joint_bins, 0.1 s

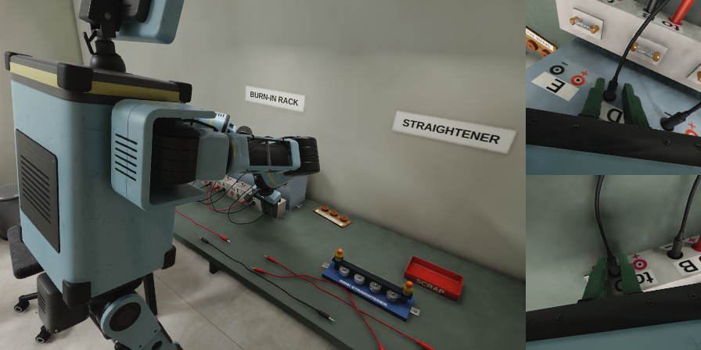R joints 91 20 -117 79 -112 46 -105, 542 -95 34, 32 11 -94, -1 99 12, 19. L joints 91 8 -102 57 -97 47 -122, 632 0 129, 37 -29 -88, -2 95 -32, 26. Torso joints 509. Base. Camera -292 -691 641, 73 55 -40, 62 -78 7

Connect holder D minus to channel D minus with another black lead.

128 128 128 128 128 128 128 65 128 128 128 128 128 128 128 71 128 128 128 128
